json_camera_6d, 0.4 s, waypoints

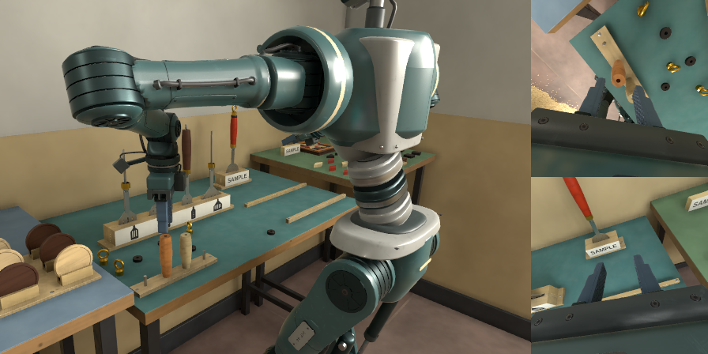R 89 -129 1420, -62 26 74, 72 -17 67, 42. L -218 98 862, -4 95 31, -5 -31 95, 42. Base. Camera 502, 4 -95 -30
{"right": {"position": [0.089, -0.129, 1.420], "rotation": [-0.301, -0.950, 0.082, 0.724, -0.171, 0.668], "gripper": 0.042}, "left": {"position": [-0.218, 0.098, 0.862], "rotation": [-0.998, -0.024, -0.065, -0.055, -0.308, 0.950], "gripper": 0.042}, "base": [0.000, 0.000, 0.000]}

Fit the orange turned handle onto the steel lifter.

{"right": {"position": [0.089, -0.129, 1.420], "rotation": [-0.301, -0.950, 0.083, 0.724, -0.171, 0.668], "gripper": 0.042}, "left": {"position": [-0.222, 0.169, 0.882], "rotation": [-0.996, -0.020, -0.082, -0.072, -0.299, 0.951], "gripper": 0.042}, "base": [0.000, 0.000, 0.000]}
